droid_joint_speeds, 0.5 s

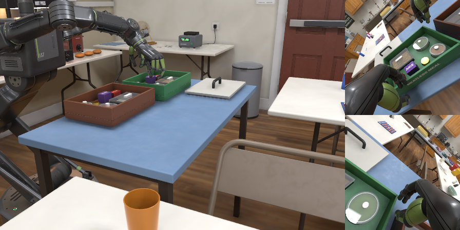R joints 109 4 -113 72 -103 69 -96, 606 8 118, 1 -1 -100, 98 -19 1, 23, tips 15 28 124, 24 65 125, 6 65 125, -10 40 66, -21 39 60. L joints 112 72 -108 127 -111 62 -130, 439 255 112, 1 0 -100, -98 20 -1, 22, tips 15 -28 124, 24 -66 125, 6 -65 125, -10 -40 66, -21 -39 59. Torso joints 318. Base. Camera 1008 -1272 417, -23 91 -34, 97 24 -1

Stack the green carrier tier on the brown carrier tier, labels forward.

[0.03, 0.04, 0.00, 0.08, -0.01, 0.00, 0.04, 0.76, 0.000, 0.000, 0.000, 0.000, 0.000, 0.000, 0.000, 0.000, 0.000, 0.000, 0.000, 0.000, 0.000, 0.000, 0.000, 0.02, 0.00, 0.01, 0.05, -0.01, 0.03, 0.04, 0.76, 0.000, 0.000, 0.000, 0.000, 0.000, 0.000, 0.000, 0.000, 0.000, 0.000, 0.000, 0.000, 0.000, 0.000, 0.000, 0.000, 0.097, 0.076, 0.001]
